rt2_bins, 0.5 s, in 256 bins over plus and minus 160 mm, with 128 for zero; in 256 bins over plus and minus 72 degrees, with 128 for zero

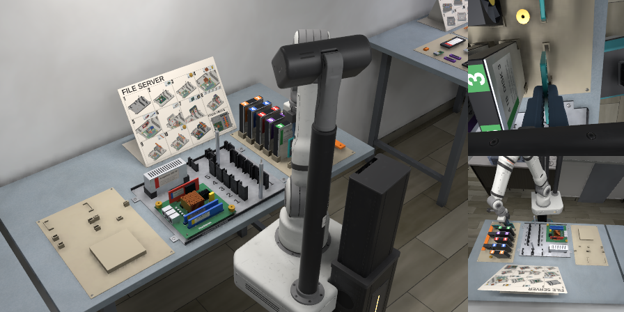R 357 -331 123, 0 0 -100, -99 12 0, 5. Base. Camera -610 945 1208, 57 -57 -59, -71 -70 -1

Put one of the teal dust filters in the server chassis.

0 162 159 203 128 128 128 239 128 128 128
